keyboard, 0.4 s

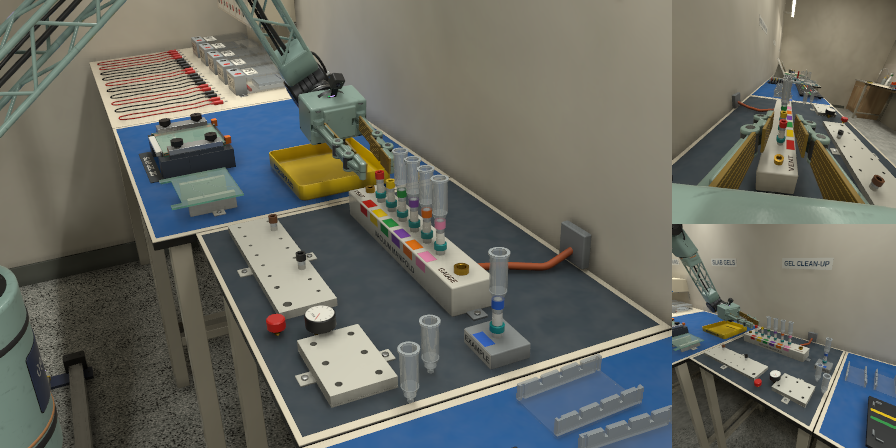R 33 485 1247, 35 18 -92, -93 1 -36, 41. Base. Camera 600, -3 44 90, 100 7 0

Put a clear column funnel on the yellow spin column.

> d2 r76 s39 i10 e1 l1
